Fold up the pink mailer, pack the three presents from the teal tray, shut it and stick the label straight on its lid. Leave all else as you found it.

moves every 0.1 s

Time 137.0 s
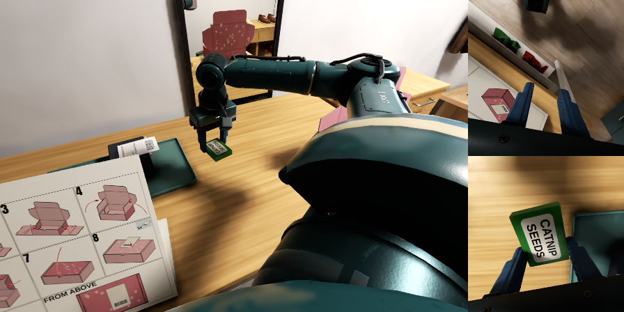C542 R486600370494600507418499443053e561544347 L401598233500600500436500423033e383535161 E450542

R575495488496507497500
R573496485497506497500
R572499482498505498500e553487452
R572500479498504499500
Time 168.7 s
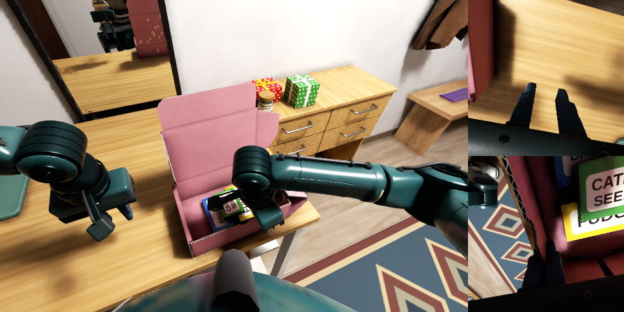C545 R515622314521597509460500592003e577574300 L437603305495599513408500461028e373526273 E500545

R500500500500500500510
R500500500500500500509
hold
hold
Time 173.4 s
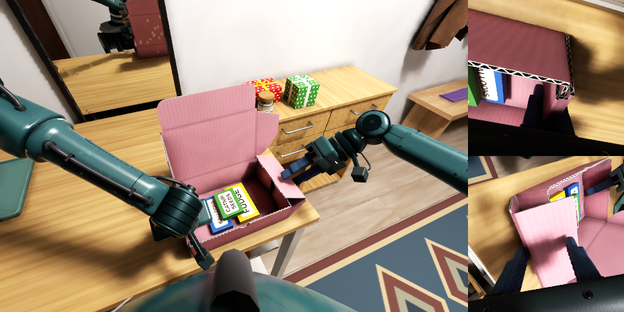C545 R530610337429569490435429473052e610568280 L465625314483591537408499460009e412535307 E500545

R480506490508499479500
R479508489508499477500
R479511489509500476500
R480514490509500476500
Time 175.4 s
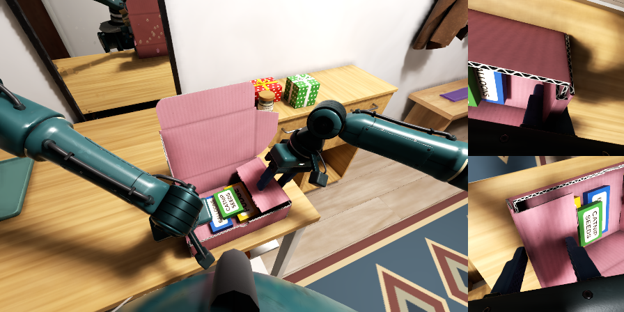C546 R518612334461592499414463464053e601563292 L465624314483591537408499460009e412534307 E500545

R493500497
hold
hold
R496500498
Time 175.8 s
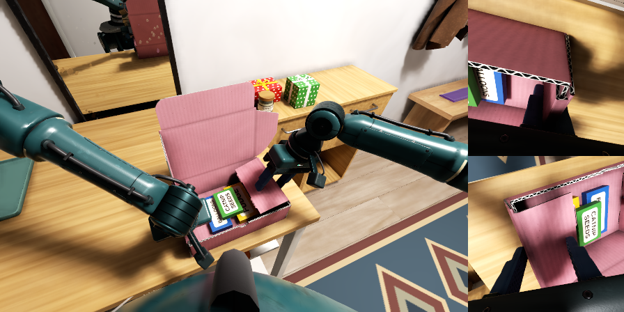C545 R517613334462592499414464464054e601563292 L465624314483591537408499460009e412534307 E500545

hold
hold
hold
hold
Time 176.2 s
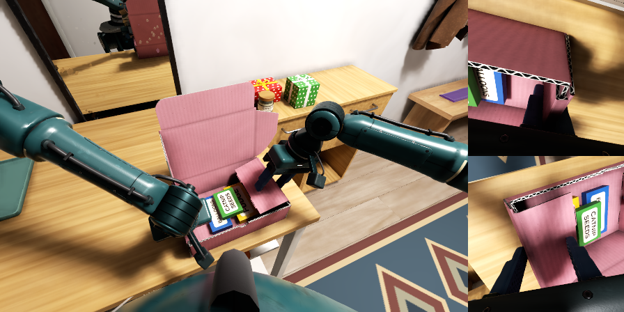C545 R517613334462592499414464464054e601563292 L465624314483591537408499460009e412534307 E500545

hold
hold
R496506497505499487500
R497510495510500475500
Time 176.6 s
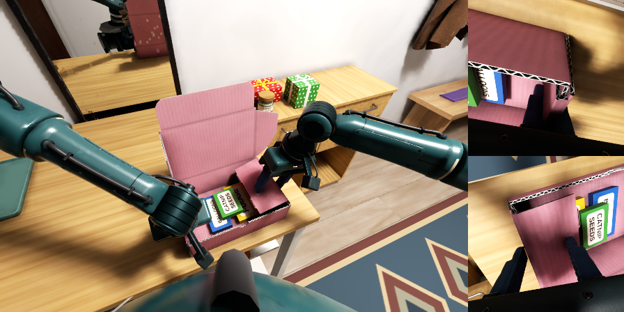C545 R517614333475597505410478461054e598562294 L465624314483591537408499460009e412534307 E500545

R497508496508500481500
hold
hold
hold
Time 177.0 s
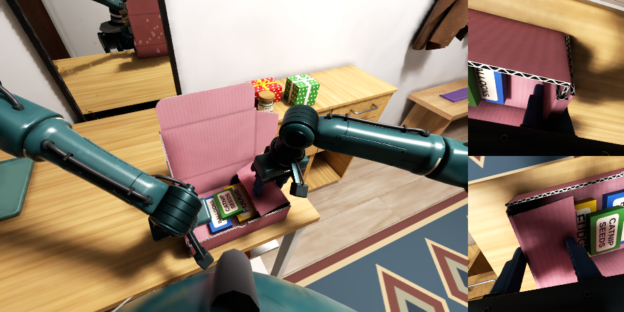C545 R517615333486599510409491461053e594560298 L465624314483591537408499460009e412534307 E500545

R497511500503500498500
R497518501507501496500
R497517501e496503501
R497515500501500500500
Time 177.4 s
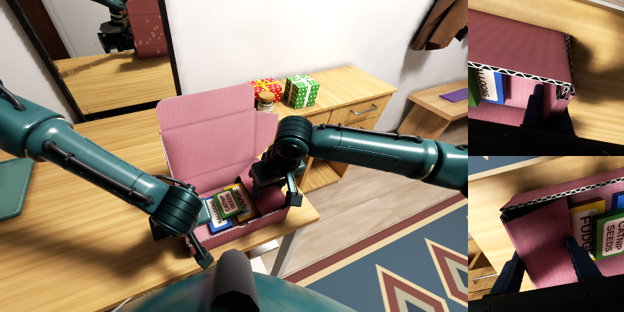C545 R517619334490598516408497461054e593561298 L465625314483591537408499460009e412535307 E500545

hold
hold
R499508504503500495500
R501513509507500490500
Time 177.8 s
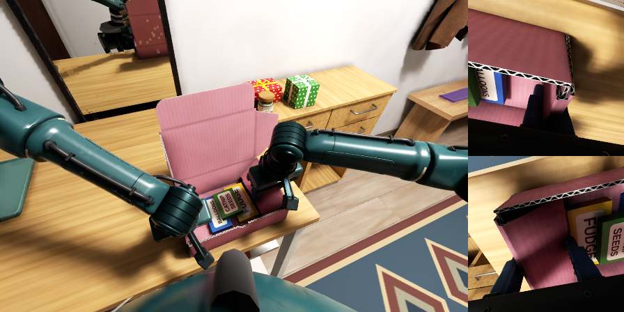C545 R517621335496598521408504461053e591562299 L465625314483591537408499460009e412535307 E500545

R504515513509500489500
R506514515508500489500
R510507512505500493500
R512501508
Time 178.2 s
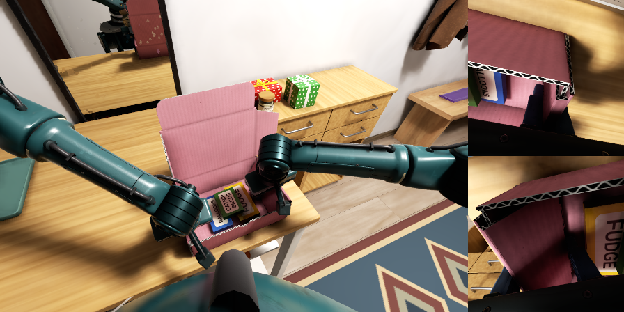C545 R520626339508595529410519461053e586563301 L465625314483591537408500460009e412535307 E500545

R513498506501500500500 L499501499
R512497506 L496501498
R510498505502500501500 L495501497
R509499504 L495501498
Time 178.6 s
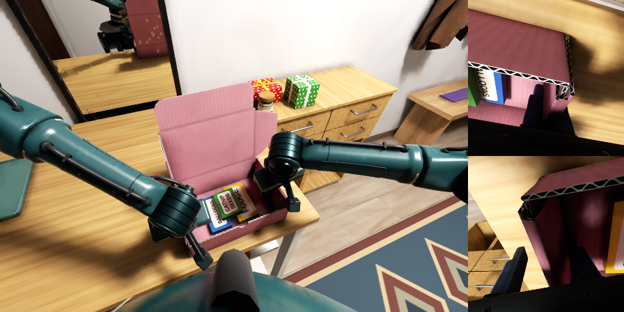C545 R525625342507595531410519462052e590562299 L464625314484591537408500460009e411535307 E500545

R509499504501500501500 L496501499
R509499504501500501500 L496501499
R509500504501500500500 L495501498
L495501498
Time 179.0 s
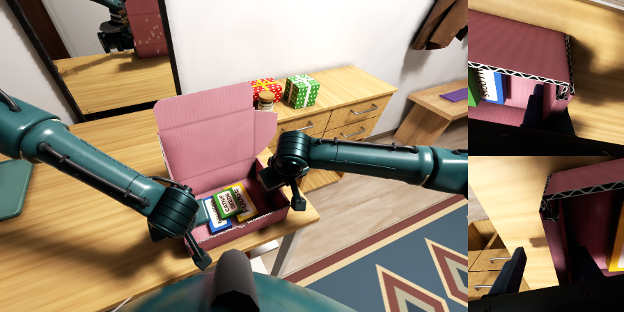C545 R526625342503595531410516460056e593562298 L464625314484591538408501461009e411535306 E500545

hold
R507501504501501498507
hold
R506501504503501498500
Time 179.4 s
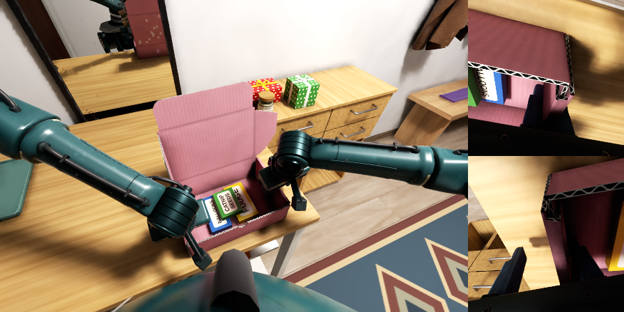C545 R526625342502595531410515460056e593562298 L464625314484591538408501460009e411535306 E500545

R502504505510500503500
R499507506517498509500
R499509505516498511500
R500509503511499509500
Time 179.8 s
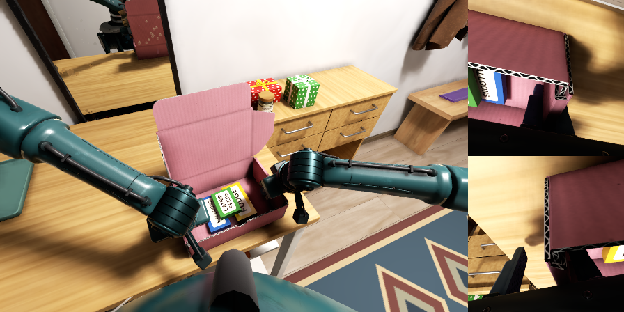C545 R524626344489587548409510460053e599565293 L464625314483591537409499459009e411535307 E500545

R501512502506499505500
R502513500e503504496
R501507498
R498500496501500499493
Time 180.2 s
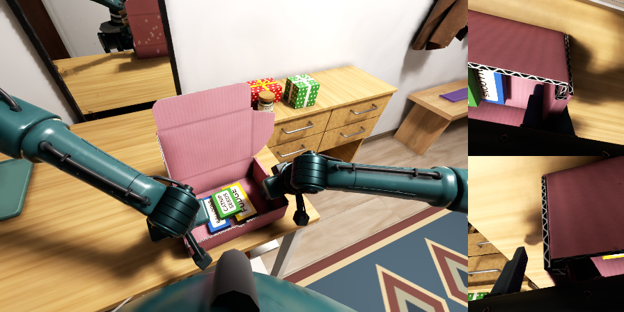C545 R523626344486586550409508460052e600565291 L464625314483591537409499459009e411535306 E500545

R491496494497500500500
R486495493493500502500
R490496496494500501500
hold
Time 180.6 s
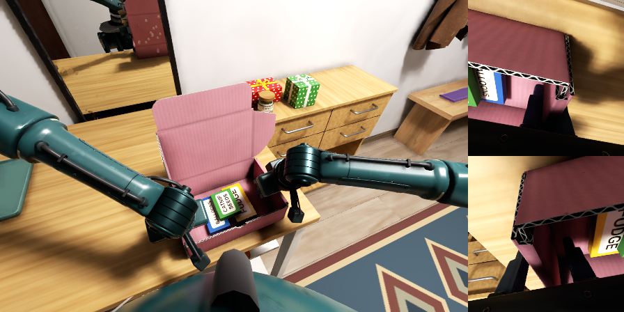C545 R519624341486589543408504460045e598564294 L463625313483591537408499460009e410534306 E500545

hold
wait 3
R500500499
hold
hold
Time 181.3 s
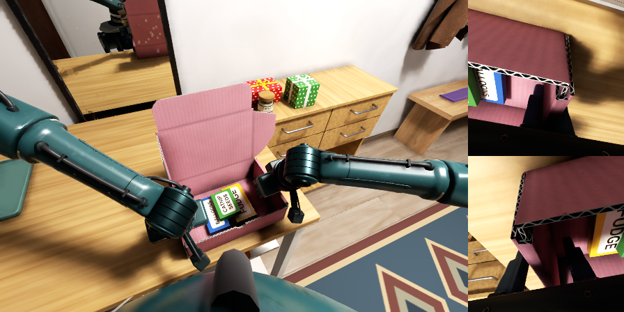C545 R519624341485589543408504460045e598564294 L463625313483591537408499460009e410534306 E500545

hold
L500501500500500500510
L500501500500500500504
hold
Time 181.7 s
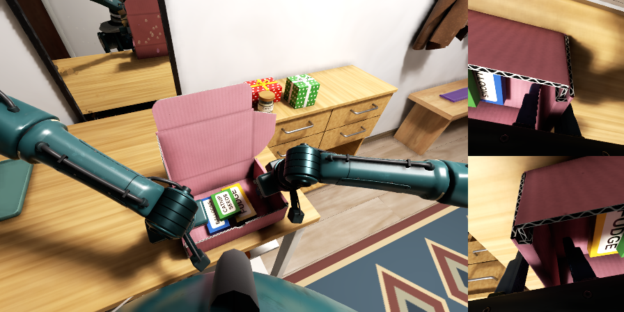C545 R519624341485589543408504460045e598564294 L463625313483591537408499460015e410535306 E500545

hold
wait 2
L500500500500500500511
hold
hold
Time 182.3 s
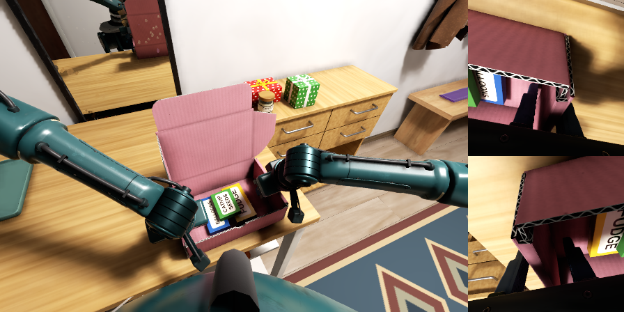C545 R519624341485589543408504460045e598564294 L463625313483591537408499460024e410535306 E500545

hold
R500500499500500501490 L502489496
R500499498499500502500 L506469488
R500497497499500502482 L503457482498499498505e492471493
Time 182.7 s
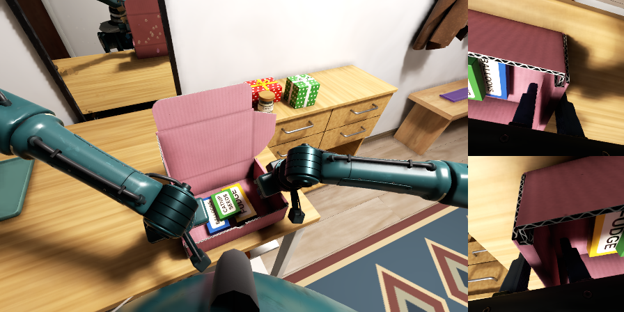C545 R519624341484589542408503460035e598564293 L465619311483591537408499460024e410531306 E500545

R499497496498500502500 L494457480494497495500
R499497496498500501488 L482466483489494490513e452475469
R499497497499500501500 L471478488484490484500e432488451
R499497497499500501500 L466484493482487480508e424501436
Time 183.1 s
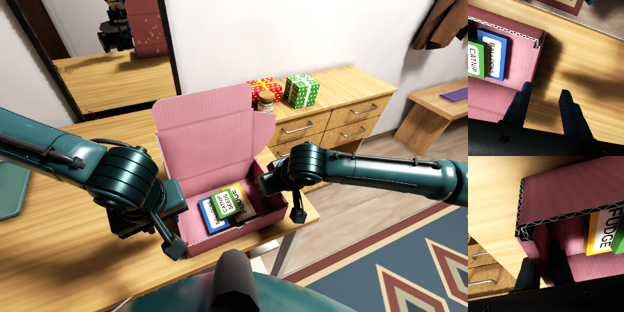C545 R519622339482590541408500460015e599564293 L457604304495598521413506451038e391521292 E500545

L467486501482480473500e431515425
L471487510482471468507
L475487517483466466500
L477486521483464464504
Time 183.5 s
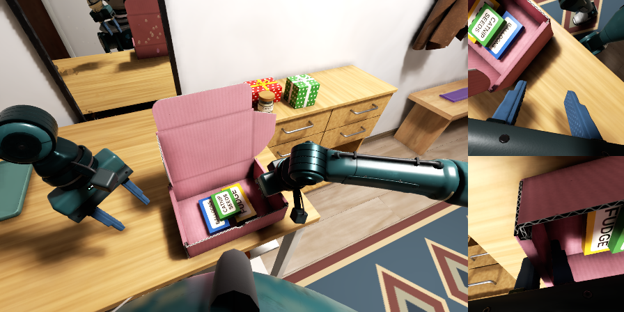C545 R519622339482590540408499460015e599563293 L445598307537593502447523418052e366531260 E500545

L487485525484463465500
L497485529486461466503
L503485531487461467500
L504486531487463469500
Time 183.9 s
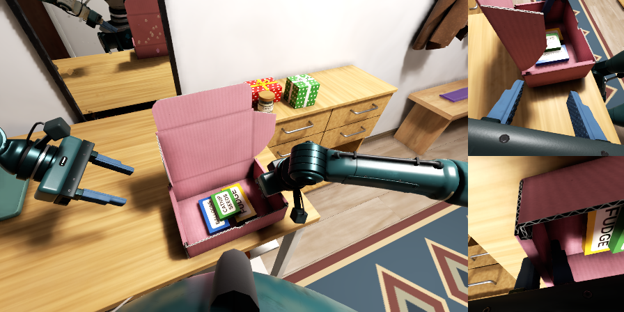C545 R519622339482590540408499460015e599563293 L442591319575564519513514402059e362539246 E500545

L514493528491473478500
L526501522496486488500
L524503512498495495500
L511501504
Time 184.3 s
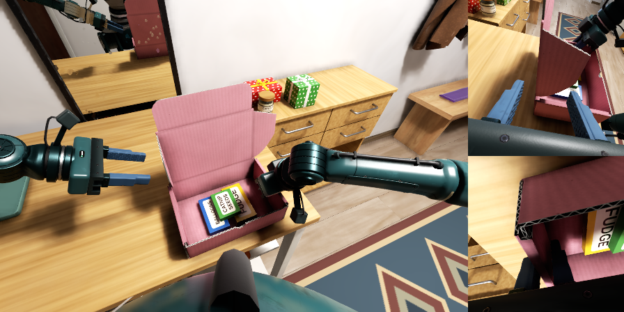C546 R519622339482590540408499460015e599563293 L449590329580549535540499409059e363539252 E500545

L503500499
hold
hold
hold
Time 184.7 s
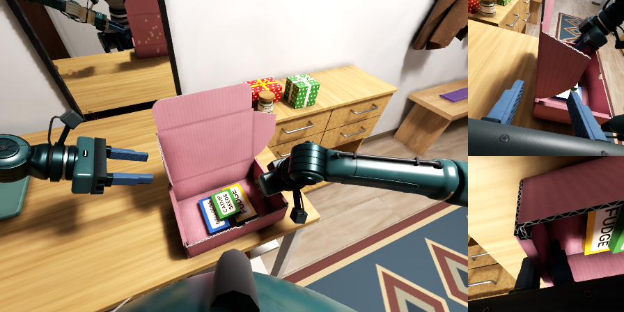C545 R519622339482590540408499460015e599563293 L450590329580549535540499408059e363539252 E500545

hold
L501500500
hold
L501500500
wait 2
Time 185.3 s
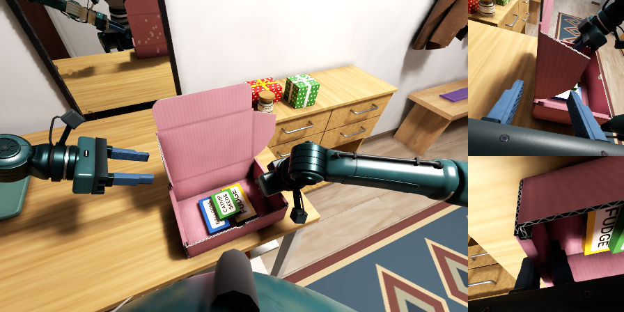C545 R519622339482590540408499460015e599563293 L450590329580549535540499408059e363539253 E500545

L513500506500500500495
L525500512500501500492
L529500514
L527499513500500500491
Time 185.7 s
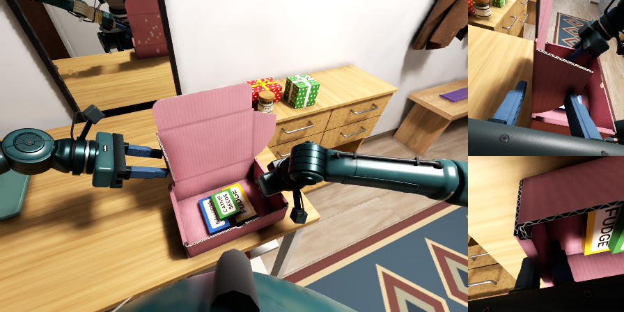C545 R519622339482590540408499460015e599563293 L459590333580549534539499408051e366538262 E500545

L523498513
R500500500500499501500 L519498512500500499485
L512499508
L505500503500500500490
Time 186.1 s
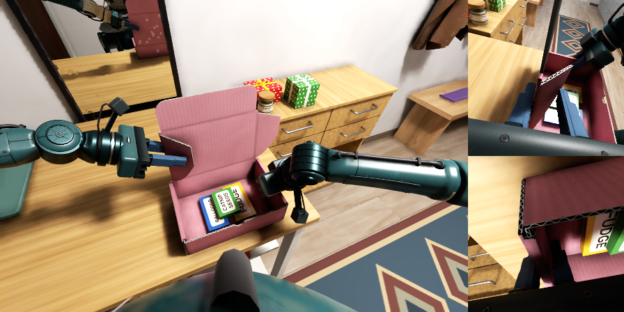C545 R519622339481590540409499460015e600563292 L467589338581548534539499408028e371537271 E500545

R499500499 L502500500501500500490
L502500500501499500490
R499500500500500500500 L502500500500499500490
L502500500500500500492
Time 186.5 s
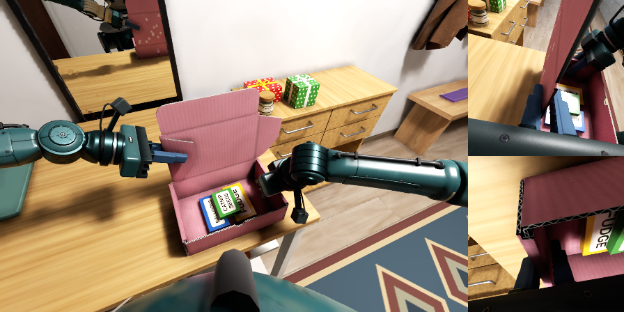C545 R519622339481590540408499460015e600563292 L467589338580548534539500408010e371536272 E500545

L502501500500500500495
L501501501500500500495
L501501501
hold
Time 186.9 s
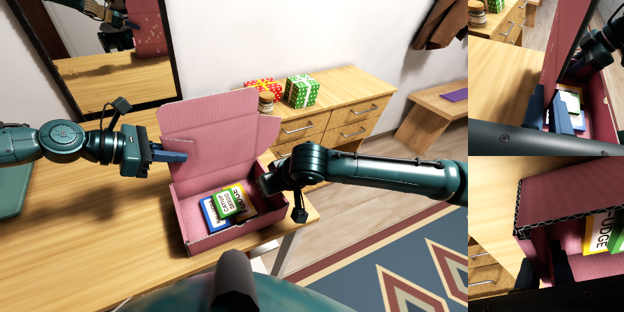C545 R519622339482590540408499460016e600563293 L468589338581548533538500408008e371537272 E500545

R499500499500500500510
hold
hold
hold
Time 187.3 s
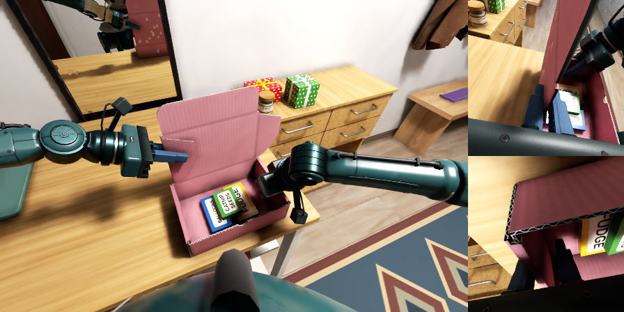C545 R519622338482590540408499460026e599564293 L468589338581548534539500408008e371537272 E500545

R501497499
R506480492
R511462485498502501496
R518461488492510504500e518478492
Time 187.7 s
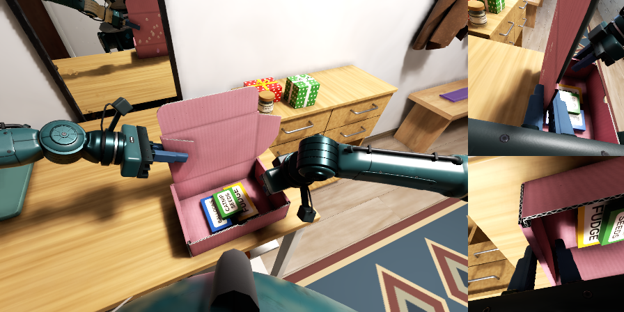C545 R521613335481590539408498461022e603560291 L468589338581548534539500408008e371537272 E500545

R524468497486520508493
R529476506479529511500
R532481512474535514494
R531482515473538515500
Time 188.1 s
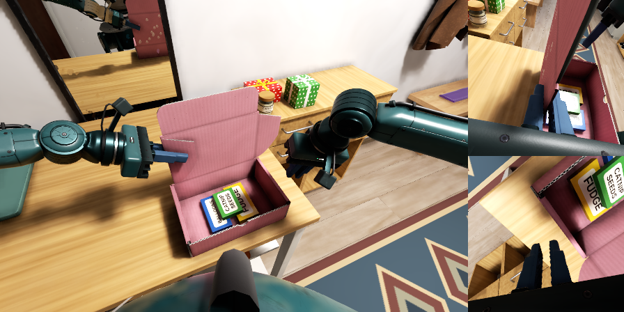C545 R533602337478596520403477505009e609554287 L468589338581548534539500408008e371537272 E500545

R526483515473538516500
R516486516475536518500
R506489517477534519500e501500499
R501489519478534520500
